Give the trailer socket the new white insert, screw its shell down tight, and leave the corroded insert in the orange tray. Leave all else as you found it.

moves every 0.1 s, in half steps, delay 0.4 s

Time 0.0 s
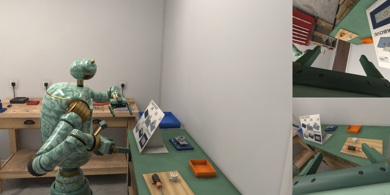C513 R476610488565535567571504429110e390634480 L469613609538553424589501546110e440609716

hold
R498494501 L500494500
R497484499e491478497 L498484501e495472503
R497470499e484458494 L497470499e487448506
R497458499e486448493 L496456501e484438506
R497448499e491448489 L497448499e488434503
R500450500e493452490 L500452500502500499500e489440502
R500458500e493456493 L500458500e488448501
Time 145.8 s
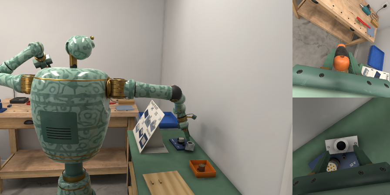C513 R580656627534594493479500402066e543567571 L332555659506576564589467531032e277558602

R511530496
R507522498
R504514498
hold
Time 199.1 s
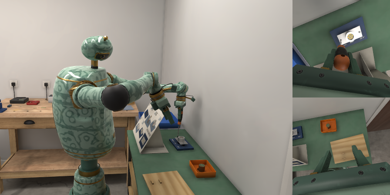C513 R533589513547588511522500403059e476546441 L567629654501600497449498414032e497579670

L501504501503614500500
L501504501501614501500
L500504500500612500500
L500504500499612499500
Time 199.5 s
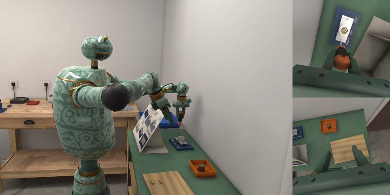C513 R533589513547588511522500403059e476546441 L567629654500600497404499472032e498581668

L500504500499614499500
L500504500500614500500
L500504497500614500500
L500504497499612499500
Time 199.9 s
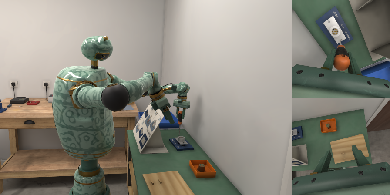C513 R533589513547588511522500403059e476546441 L568629654498600499422499562032e499582666

L499502499499614499500
L499500499499606501500
L499496499499564501500
L500490500500514500500
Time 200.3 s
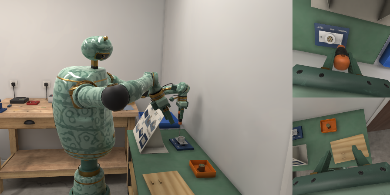C513 R533589513547588511522500403059e476546441 L568629654498600501496499600032e499584664

L499490501500456500500
L499494501500410500500
L499498501500392500500
L499500499500390500500
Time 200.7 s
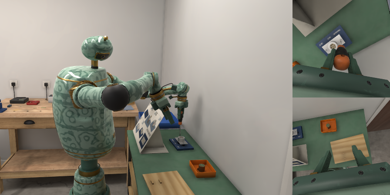C513 R533589513546588511522500403059e476546441 L568628654499600501562500578032e499586664

L500498500501388499500
L499498501501390499500
L497498500500390500500
L499498499500388500500
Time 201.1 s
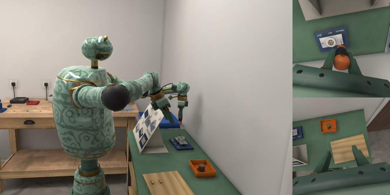C513 R533589513547588511522500403059e476546441 L568628654498600501511500599032e499584665

L500498500500388500500
L500498500500390500500
L499498501500388500500
L497498500501388499500
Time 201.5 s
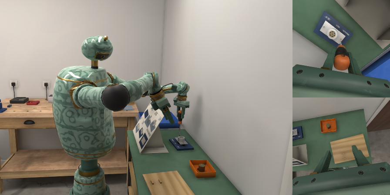C513 R533589513546588511522500403059e476546441 L567628654498600499433499574032e499582666

L497498500501390499500
L500498500500390500500
L500498500499388499500
L500498500500388500500
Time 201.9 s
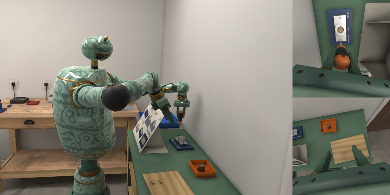C513 R533589513546588511522500403059e476546441 L568628654499600498400499497032e499580668

L497498500500390500500
L499498499501388499500
L500498500500388497500
L499498501499388499500
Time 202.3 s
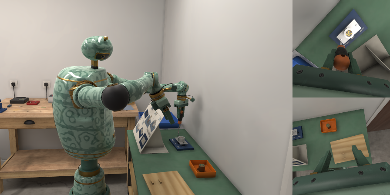C513 R533589513546588511522500403059e476546441 L568627654501600498437499422032e498578670

L499498501499390499500
L499498499499398499500
L500506497499434499500
L501510496
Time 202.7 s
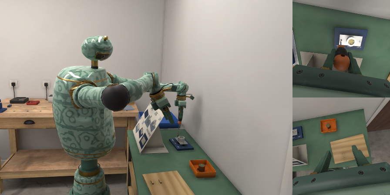C513 R533589513546588511522500403059e476546441 L568627654502600500517500401032e498575671

L501508499
L501506499
hold
hold
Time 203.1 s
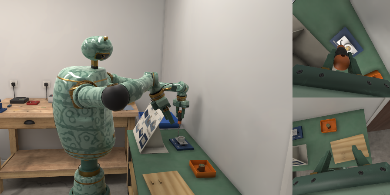C513 R533589513547588511522500403059e476546441 L567628654500600502577501436032e498574671

L500506494497548497500
L498506493497596500500
L500506494496612502500
L500504500497612500500
L499504501500612500500
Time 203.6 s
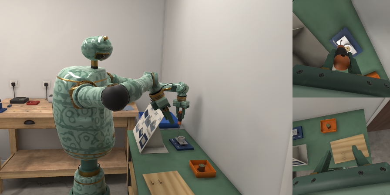C513 R533589513547588511522500403059e476546441 L567628654501600502578501437032e498574671

L497504503500614500500
L499504504501614501500
L500504503503614500500
L500504503503612500500
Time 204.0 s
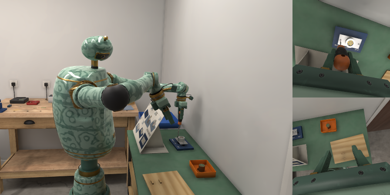C513 R533589513546588511522500403059e476546441 L568629653502600499511499401032e498576671

L500504503501612499500
L500504503501612499500
L501504501501614499500
L501504501500614500500
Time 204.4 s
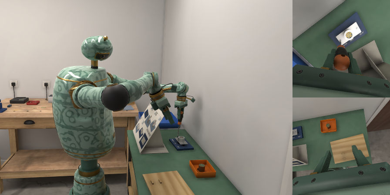C513 R533589513547588511522500403059e476546441 L567629653500600497432498427032e498579669

L500504500500612500500
L500504500499612499500
L500504500499612499500
L500504500499612499500
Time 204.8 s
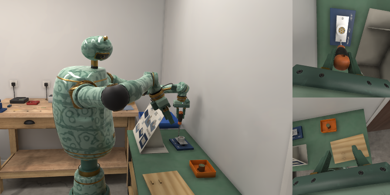C513 R533588513547588511522500403059e476546441 L568629653499600498400499504032e499581667

L500504500499614499500
L500504500500612500500
L499504499500612500500
L499504499499614499500
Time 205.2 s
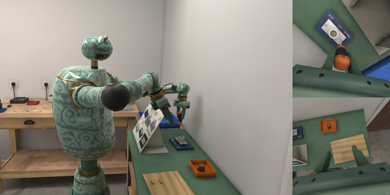C513 R533589513547588511522500403059e476546441 L568629653498600499437499578032e499582666

L499500499497606500500
L499496501499564501500
L499492501500514500500
L500490500501456499500
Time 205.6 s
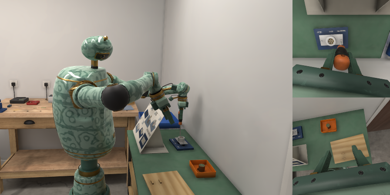C513 R533589513547588511522500403059e476546441 L568629653498600501517499598032e499584664

L499494501500410500500
L499498501500392500500
L500498500500390500500
L499498499501390499500
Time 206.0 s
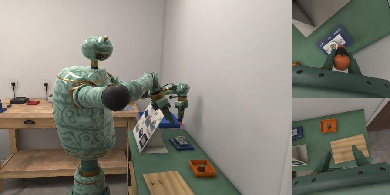C513 R533589513546588511522500403059e476546441 L568628653499600501562500578032e499585664

L499498499501390499500
L499498501500390500500
L499498501500388500500
L499498501500388500500
